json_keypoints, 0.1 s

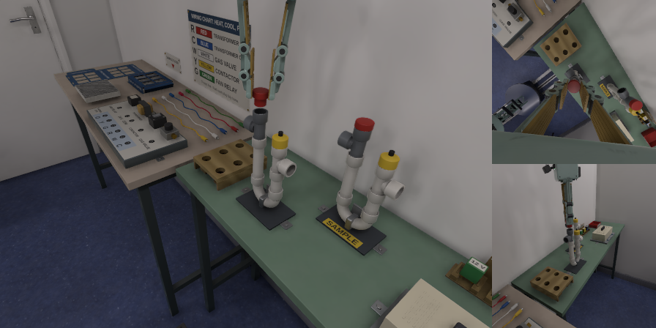R 883 -61 311, -1 2 -100, 71 -70 -2, 32. Camera 512 -493 517, 50 65 -58, 79 -61 1
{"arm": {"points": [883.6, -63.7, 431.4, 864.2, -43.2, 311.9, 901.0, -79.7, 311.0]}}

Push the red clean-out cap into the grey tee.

{"arm": {"points": [883.0, -62.5, 425.4, 868.8, -48.0, 305.5, 896.6, -75.5, 305.3]}}
